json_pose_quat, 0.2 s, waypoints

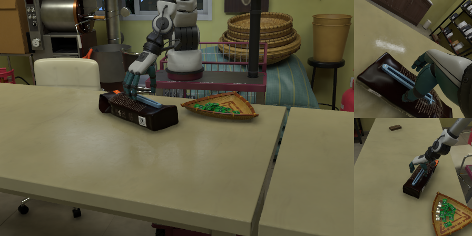R 731 -151 101, -3 -4 -100, 86 -51 -1, 75, tips 15 0 125, 21 90 126, 4 90 126, -13 89 123. Camera 1958 255 493, -91 -22 -35, -22 98 -3
{"arm": {"position": [0.731, -0.151, 0.101], "rotation": [0.010, 0.869, 0.495, -0.023], "gripper": 0.075, "thumb": [0.015, 0.000, 0.125], "index": [0.021, 0.090, 0.126], "middle": [0.004, 0.090, 0.126], "ring": [-0.013, 0.089, 0.123]}}

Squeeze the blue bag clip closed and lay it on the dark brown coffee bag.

{"arm": {"position": [0.732, -0.151, 0.143], "rotation": [0.009, 0.869, 0.495, -0.022], "gripper": 0.084, "thumb": [0.015, -0.003, 0.124], "index": [0.021, 0.096, 0.125], "middle": [0.004, 0.096, 0.125], "ring": [-0.013, 0.096, 0.122]}}
